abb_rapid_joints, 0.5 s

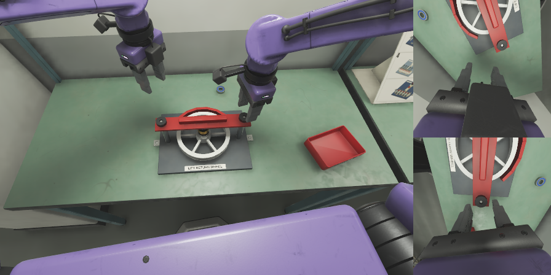R joints 156 26 27 121 -24 -64 143, 421 -174 163, 0 0 -100, 99 15 0, 46. L joints 135 17 51 89 -19 -88 -56, 511 70 221, 0 0 -100, -74 67 0, 46. Torso joints 718. Base. Head -9 61. Camera 115 -10 596, 48 -8 -87, -16 -99 0
T_ROB_R: MoveAbsJ [155.9,26.0,26.9,120.5,-23.8,-64.2,143.2], vmax, fine, tool0;
T_ROB_R: g_MoveTo 46.2;
T_ROB_L: MoveAbsJ [134.7,16.8,51.2,88.7,-19.2,-88.3,-55.9], vmax, fine, tool0;
T_ROB_L: g_MoveTo 45.9;
Set_torso [718.5];
Set_base [0.0,0.0,0.0];
Set_head [-9.1,61.0];

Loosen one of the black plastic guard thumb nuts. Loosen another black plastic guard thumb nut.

T_ROB_R: MoveAbsJ [155.9,26.1,26.9,120.5,-23.9,-64.1,143.0], vmax, fine, tool0;
T_ROB_L: MoveAbsJ [123.3,26.4,66.6,98.3,-32.6,-95.6,-107.5], vmax, fine, tool0;
